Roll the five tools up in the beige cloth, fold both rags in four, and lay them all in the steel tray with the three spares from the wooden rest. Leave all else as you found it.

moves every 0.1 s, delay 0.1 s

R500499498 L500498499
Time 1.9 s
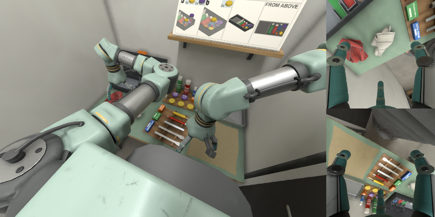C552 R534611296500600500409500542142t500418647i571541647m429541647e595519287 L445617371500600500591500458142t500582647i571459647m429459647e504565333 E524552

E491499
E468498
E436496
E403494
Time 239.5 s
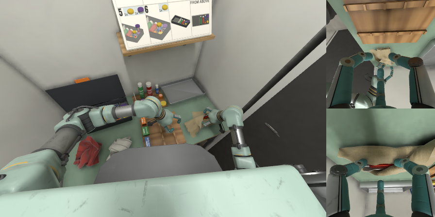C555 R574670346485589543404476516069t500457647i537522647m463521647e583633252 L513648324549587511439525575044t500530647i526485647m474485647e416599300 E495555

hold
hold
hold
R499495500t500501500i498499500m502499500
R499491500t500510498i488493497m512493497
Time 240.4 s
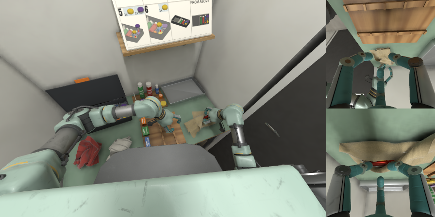C555 R573668347485589542404476516028t500474642i518511641m483510641e584633254 L513648324549587511439525575044t500530647i526485647m474485647e415599300 E495555

R485489514487495494500t500492505i510505508m490506508e491490546
R483490516485494493500t500490506i515509509m484509509
R482491516485494492500t500496502
R484493513486494493500
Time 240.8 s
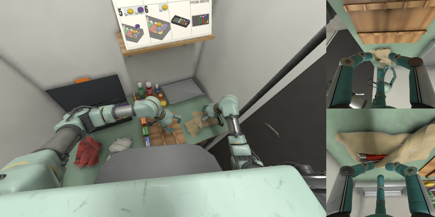C555 R568665352488595528402484513034t500473646i521512646m479512646e581629270 L512648324549587511439525575044t500530647i526485647m474485647e415599300 E495555

R490495508490496495500
R495496503
hold
hold
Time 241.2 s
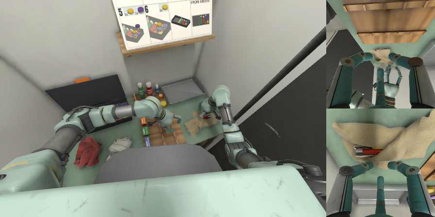C556 R566664354492598517401491510039t500472647i524514647m476514647e579627277 L513648323549587511439525575044t500530647i526485647m474485647e416599300 E495555

hold
R495501502495498497500
R491503505490496495500
R487505508487495493500
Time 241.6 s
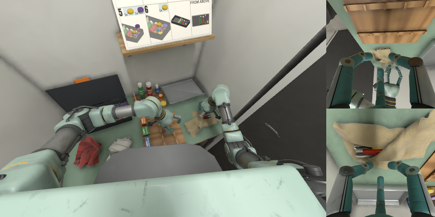C556 R565664354493599515401492510039t500472647i524514647m476514647e578626278 L513648323549587511439525575044t500530647i526485647m474485647e416599300 E495555

R486505509486495492500
R487505509485495492500
R487505509485494492500
R487505508485494492500
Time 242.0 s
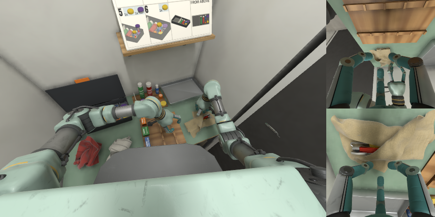C556 R561666357501600500400501505039t500472647i524514647m476514647e572622289 L513648323549587511439525575044t500530647i526485647m474485647e416599300 E495555

R487505507486494492500
R491503505490496494500
R494500502
hold
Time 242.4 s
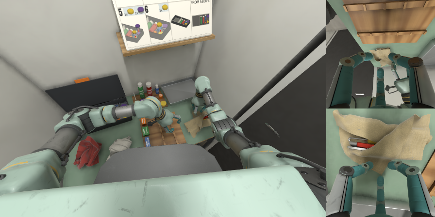C556 R558668359510598484400509497039t500472647i524514647m476514647e564615299 L513648323549587511439525575044t500530647i526485647m474485647e416599300 E495555

hold
hold
hold
hold
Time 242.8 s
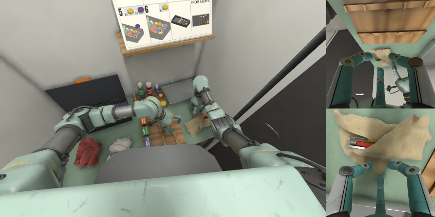C556 R558668360511598482401510497039t500472647i524514647m476514647e564614300 L513648323549587511439525575044t500530647i526485647m474485647e416599300 E495555

R501505498502498501500
R502512498503497502500
R504518498504496503500
R504519498505496503500
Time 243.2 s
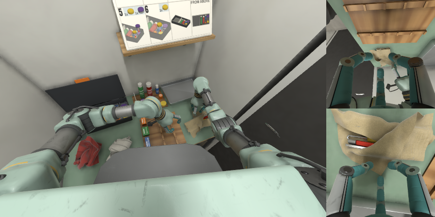C556 R558671360510598484401509495039t500472647i524514647m476514647e565615299 L513648323549587511439525575044t500530647i526485647m474485647e416599300 E495555

R503515498
R501510498
R500505498
R500503498
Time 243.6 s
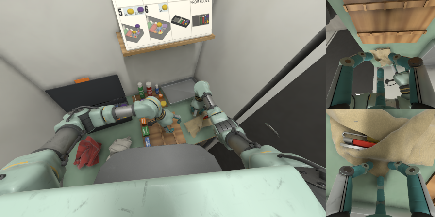C556 R559676360508599488401507492039t500472647i524514647m476514647e567616297 L513648323549587511439525575044t500530647i526485647m474485647e415599300 E495555

hold
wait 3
Rm499501500
R500500498t500506500i496497500m504498500
hold
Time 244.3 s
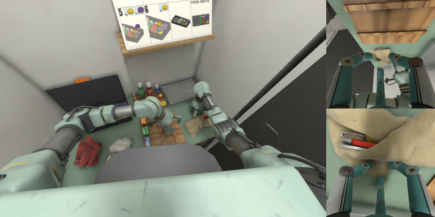C556 R559677360508599489401507492039t500472647i524514647m476514646e568616297 L513648323549587511439525575044t500530647i526485647m474485647e416599300 E495555

R501500497t500506500i495497500
R501499496t500506500i495497500m503498501
R501499496t500506500i495498500m503498501
R501499496t500506500i495497500m503498501
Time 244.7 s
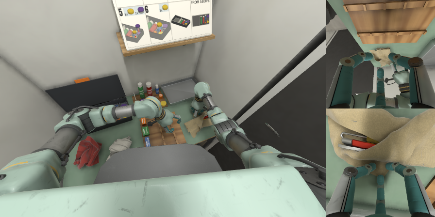C556 R559677359508599489401507492024t500481647i518510647m482510646e568617296 L513648323549587511439525575044t500530647i526485647m474485647e416599300 E495555

R501499496t500506500i495497500m504498501
R501499496t500506500i495497500m504498500
R501499496t500506500i495497500m504498500
Rt500506500i495497500m504498500
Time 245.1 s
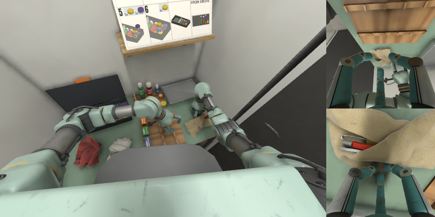C556 R560678359508599488401507492012t500488647i513507647m486508646e568617296 L513648323549587511439525575044t500530647i526485647m474485647e416599300 E495555

R501499497t500506499i495497499m504498500
R501499496t500506499i495497499m504498500
R501499496t500506500i495497500m504498501
R501499496m504498500
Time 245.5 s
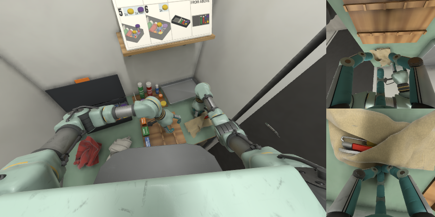C556 R560678358508599488401507492001t500494647i508505647m491506646e569618295 L513648323549587511439525575044t500530647i526485647m474485647e416599300 E495555

Rt500506499i495497499m504497500
Ri493495499m505497500
Rt500505498i493495498m505496499
Ri493495498m506496499
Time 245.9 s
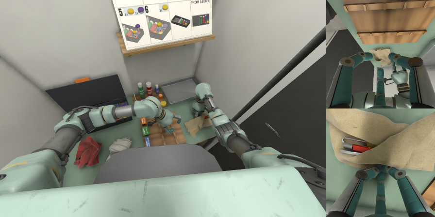C556 R560677358508599489401507492000t500495649i507505649m493505648e569618295 L513648323549587511439525575044t500530647i526485647m474485647e416599300 E495555

Rm507495498
Rt500513493i485490490m513492492
Rt500521488i475485481m522487483
Rt500527482i468481473m529483475
hold
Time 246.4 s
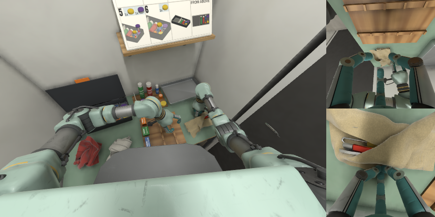C556 R560678358508599488401507492000t500495649i505504649m495504648e569618295 L513648323549587511439525575044t500530647i526485647m474485647e416599300 E495555

hold
Rt500526483m528483476
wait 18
R500500502501499501500
R500500507502499502500
R500500511503499502500
R499500512503499502500
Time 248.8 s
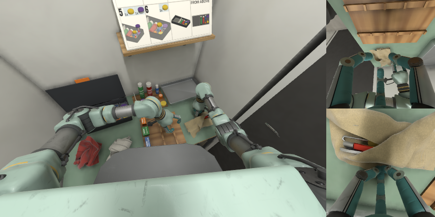C555 R561678359507599490401506492000t500495648i505504649m495504648e569617296 L513648323549587511439525575044t500530647i526485647m474485647e416599300 E495555

R499500513504499502500
R499500513504499502500
R500500513504500502500
R500499512504499502500i470482474
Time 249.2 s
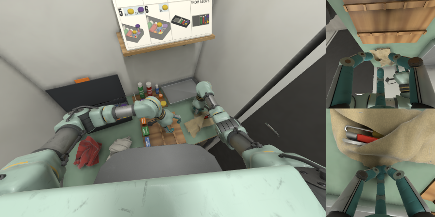C555 R560678364504600494400504491000t500495648i505504649m495504648e569615298 L513648323549587511439525575044t500530647i526485647m474485647e416599300 E495555

R500497507504499502500t500518488i477486481m521487483
R501495502504498502500t500503495i493495493m506496494
R501492498504497503500t500493498i505502497m496502498
R502490496504497503500t500499499i501500498m500500499
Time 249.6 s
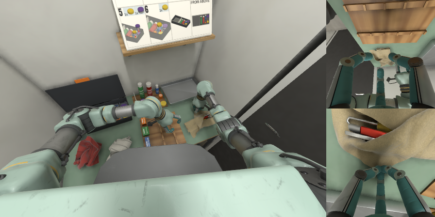C556 R560677366502600497401502490000t500493647i506504648m494504647e570615298 L513648323549587511439525575044t500530647i526485647m474485647e416599300 E495555

R501491495t500492500i507504499m493504500
R501494495t500485500i513507500m487508500
R501495496t500482500i515509500m485509500
R502496496
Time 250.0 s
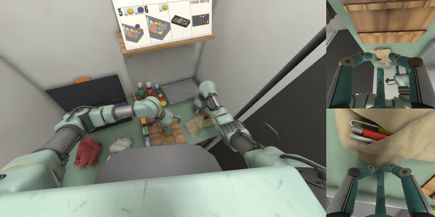C556 R561675365500600500401500487018t500482647i514508646m486508646e573616295 L513648323549587511439525575044t500530647i526485647m474485647e416599300 E495555

R502496496
R502496496
R502495495
R502496495
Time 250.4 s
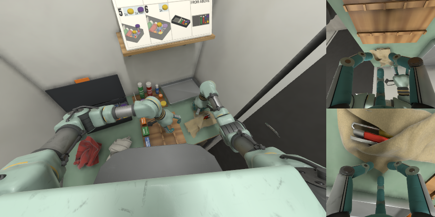C556 R562674364500600500401500487037t500473647i523514646m477513646e574617294 L513648323549587511439525575044t500530647i526485647m474485647e416599300 E495555

hold
hold
hold
R498501496500503500500
R498504494500507500500
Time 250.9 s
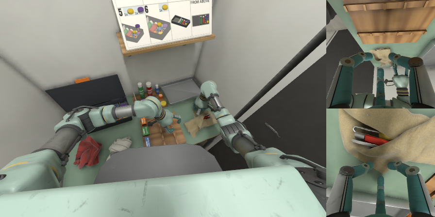C556 R562674364500600500401500488037t500473647i523514646m477513646e574617294 L513648323549587511439525575044t500530647i526485647m474485647e416599300 E495555

R497507492500509500500
R497507492500510500500
R498506493500507500500
R499504495
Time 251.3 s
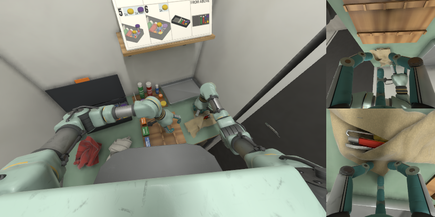C556 R562676362500600500400500496037t500473647i523514646m477513646e574618292 L513648323549587511439525575044t500530647i526485647m474485647e416599300 E495555

R500503498
R499502499
R499501499
hold
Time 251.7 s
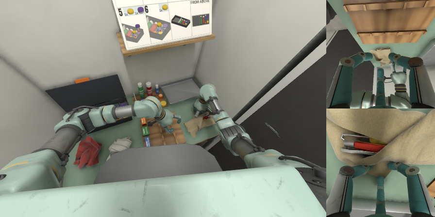C556 R562678361500600500400500499037t500473647i523514646m477513646e574619291 L513648323549587511439525575044t500530647i526485647m474485647e416599300 E495555

hold
R500499498t500504500i498498501m503498501
R500499497t500505500i497498500
R501499496t500505500m504498500
Rt500505500i496497500m505497500
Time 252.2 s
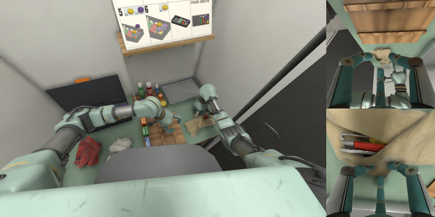C556 R562678361500600500400500499032t500477647i521512647m479512647e574619291 L513648323549587511439525575044t500530647i526485647m474485647e416599300 E495555

R502499496t500505500i496498500m505497500
R501499496t500505500i496498500
R501499496t500505500i496498500m505497500
Rt500505500i496497500m505497500
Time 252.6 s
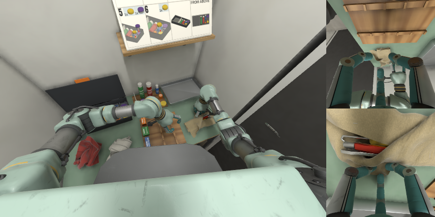C556 R562678361500600500400500499022t500482647i518510646m484509647e574620291 L513648323549587511439525575044t500530647i526485647m474485647e416599300 E495555

R501499496t500505500i496497500
Rt500505500i496497500m505497500
R501499496t500505500i496497500m505497500
Rt500505500i496498500m505497500
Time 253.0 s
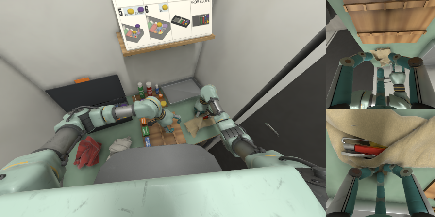C556 R562678360500600500400500499011t500487647i513508646m488507647e575620290 L513648323549587511439525575044t500530647i526485647m474485647e416599300 E495555

R501500496t500505500i496498500m505497500
Rt500506500i496498500m505497500
Rt500506500i495497500m505497500
Rt500506499m506497499
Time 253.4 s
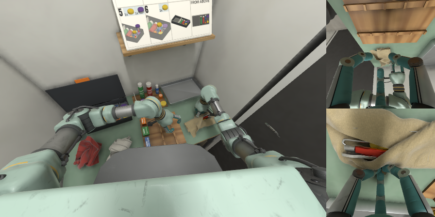C556 R563678359500600500400500499001t500493648i510506647m493504648e575620289 L513648323549587511439525575044t500530647i526485647m474485647e416599300 E495555

Rt500503499m502499499
R500501498t500512494i487492493m514492492
Rt500520488i478487484m523487483
Rt500526483i471483476m531483475
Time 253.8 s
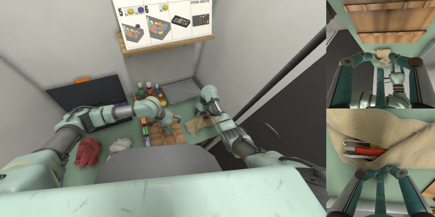C555 R563678359500600500400500499000t500494648i509506648m493503648e575620290 L513648324549587511439525575044t500530647i526485647m474485647e416599300 E495555

Ri472482477
Rt500524484m530484476
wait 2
R500496501
R500492505
R500487508
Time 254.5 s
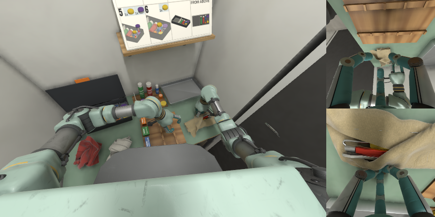C556 R563678359500600500400500499000t500495648i508506648m493502648e575620289 L513648323549587511439525575044t500530647i526485647m474485647e416599300 E495555

R501484509
R503484507501501500500
R505483506502502501500
R508483505503503501500
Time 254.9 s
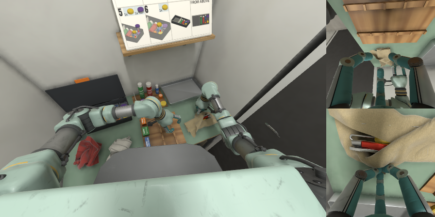C556 R564673362500600500400500500000t500495648i508506648m493502648e575618292 L513648323549587511439525575044t500530647i526485647m474485647e416599300 E495555

R510483504503503501500
R511483504503503501500
R511484503503503502500
R508488502
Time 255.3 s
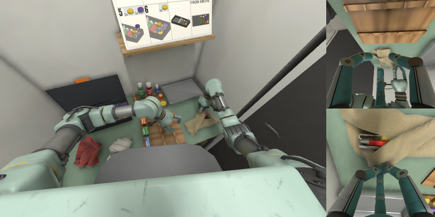C556 R567668364499600504400498503000t500495648i508506648m493502648e577617292 L513648323549587511439525575044t500530647i526485647m474485647e416599300 E495555

hold
R500496499
hold
hold
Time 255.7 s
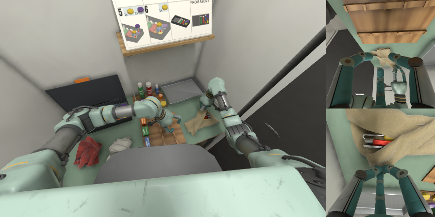C556 R568666365497600505400497504000t500495648i508506648m493502648e579617292 L512648323549587511439525575044t500530647i526485647m474485647e415599300 E495555

hold
R507493495503501498500
R514489492506503497500e508506488
R520486489508504496500
R522486487509504497500
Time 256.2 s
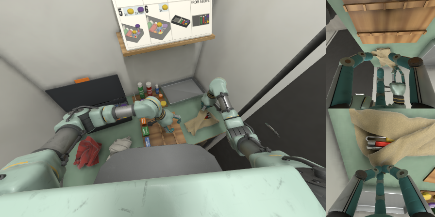C556 R571665364499600509400499506000t500495648i508506648m493502648e581617290 L513648323549587511439525575044t500530647i526485647m474485647e416599300 E495555

R523488485509503497500
R525491482509503497500
R525494480511504497500
R526496477514504498500
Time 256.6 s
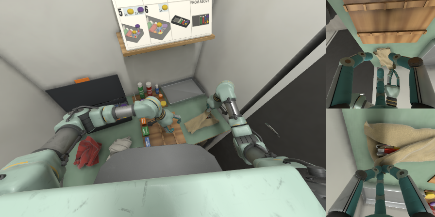C556 R579661360503598519401502510000t500495648i508506648m493502648e587620282 L513648323549587511439525575044t500530647i526485647m474485647e415599300 E495555

R525500475516504498500
R525503473517503498500
R522508472515501499500
R519513472513499500500e514507447
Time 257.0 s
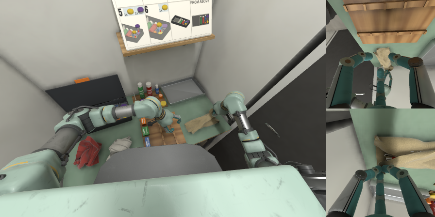C556 R588662352507593535401501515000t500495648i508506648m493502648e595624266 L513648323549587511439525575044t500530647i526485647m474485647e415599300 E495555

R516517473512498501500
R513520473511498501500
R512521473510498501500
R511520474510498501500
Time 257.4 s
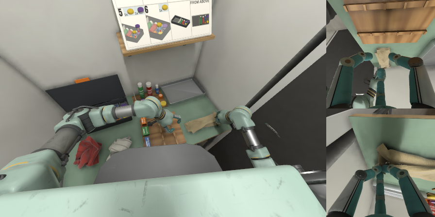C555 R593668344505588548401498513000t500495648i508506648m493502648e599626249 L512648324549587511439525575044t500530647i526485647m474485647e415599300 E495555

R508514481
hold
hold
R499500498
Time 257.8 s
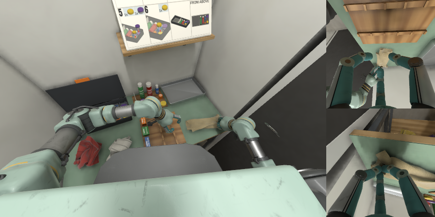C555 R596673339503584554401497511000t500495648i508506648m493502648e601625237 L512648324549587511439525575044t500530647i526485647m474485647e415599300 E495555

hold
hold
hold
hold
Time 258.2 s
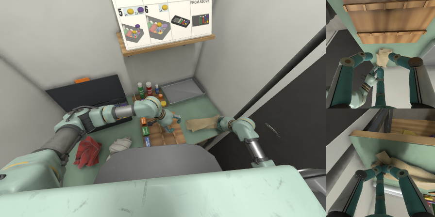C555 R596673339503584554401497511000t500495648i508506648m493502648e601625237 L512648324549587511439525575044t500530647i526485647m474485647e415599300 E495555

R500498498
hold
hold
R498497501
R496496504
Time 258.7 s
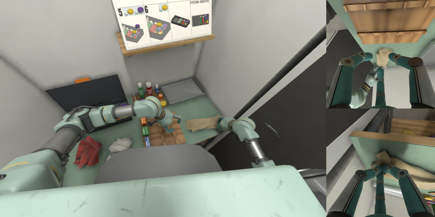C555 R596673339503584554401497511000t500495648i508506648m493502648e601625237 L512648324549587511439525575044t500530647i526485647m474485647e415599300 E495555

R495494506
R494494506i473483478m530485476
R495495504t500515490i481487485m521490484
Rt500496497i497497495m503500495
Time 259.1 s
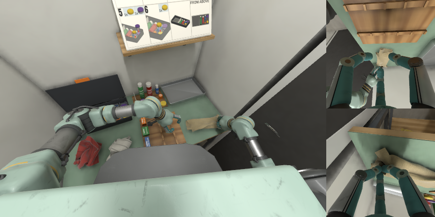C555 R595672340503584554401497511000t500495648i508506648m493502648e600626238 L512648324549587511439525575044t500530647i526485647m474485647e415599300 E495555

Rt500483500i509504498m490508498
Rt500485499i512505499m487510499
Rt500486500i513507501m486511500
Rt500495500i507503502m493505502
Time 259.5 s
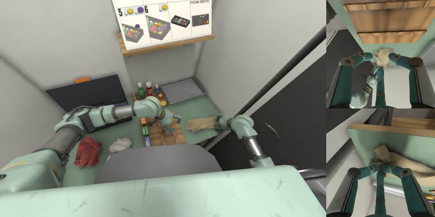C555 R594671341503584554401497511020t500481646i516509645m485509645e600626239 L512648324549587511439525575044t500530647i526485647m474485647e415599300 E495555

Ri502501501m498501501
hold
Rt500501500
hold
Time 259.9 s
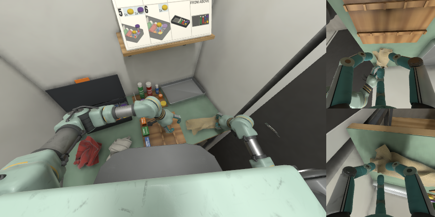C555 R594671341503584554401497511029t500477647i519511646m480512647e600626239 L512648324549587511439525575044t500530647i526485647m474485647e415599300 E495555

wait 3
R499497499t500495500i504503501m496502500
R498490497t500494500i507504501m495503500
R497482495i507505501
R494477494i505503500
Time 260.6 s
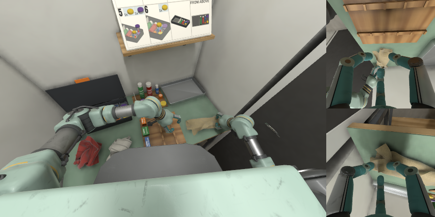C555 R594669341503584554401497511038t500473647i524514647m477513647e601625239 L512648324549587511439525575044t500530647i526485647m474485647e415599300 E495555

R491475494t500497500i503502500m497502500e501499503
R486478495495503502500t500490500i508504499m491505500
R482481497489506504500t500490500
R478485499485508506500
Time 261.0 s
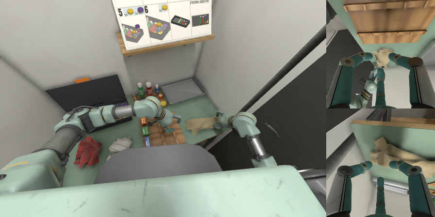C555 R590662339503587550401495514054t500465647i530517647m470517647e601625242 L512648324549587511439525575044t500530647i526485647m474485647e415599300 E495555

R475487499483509506500
R474489499483509506500
R473489499482509506500
R474489499482509506500e489496544
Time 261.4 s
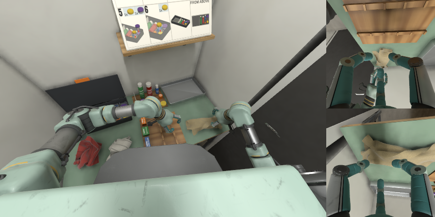C555 R583660339501594535403492524060t500462647i533519646m467519647e599625251 L512648324549587511439525575044t500530647i526485647m474485647e415599300 E495555

R475489500483509506500e490494541
R482492500488506504500
hold
hold
